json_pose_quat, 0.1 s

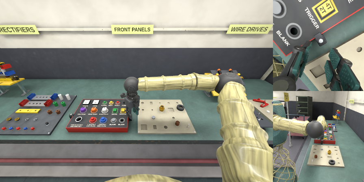R 592 -90 896, 0 0 -100, 48 -88 0, 41. Base. Head -12 38. Camera 123 -19 1452, 77 -16 -61, -21 -98 0
{"arm": {"position": [0.592, -0.090, 0.896], "rotation": [0.002, -0.968, -0.249, -0.002], "gripper": 0.041}, "base": [0.000, 0.000, 0.000], "head": [-0.209, 0.667]}

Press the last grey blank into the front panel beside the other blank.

{"arm": {"position": [0.590, -0.129, 0.890], "rotation": [-0.002, -0.947, -0.321, -0.001]}, "head": [-0.208, 0.668]}
